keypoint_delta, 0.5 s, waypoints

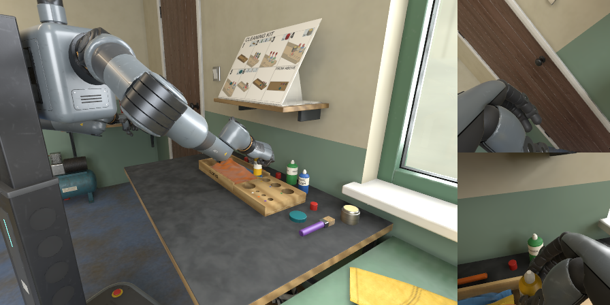R 109 301 878, -5 76 65, 100 1 6, 25, tips 17 25 123, 25 67 125, 6 66 124, -14 43 56. L -493 254 1233, 12 86 49, -21 50 -84, 25, tips 17 -26 123, 25 -67 124, 6 -67 124, -14 -67 121. Camera 417, 0 29 96, 100 1 0

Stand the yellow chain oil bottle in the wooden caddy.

R522514501529500503500500496t502518495i499491498m500492497r500500500 L500500500501498504499503496t500500500i501499500m500500500r500500500
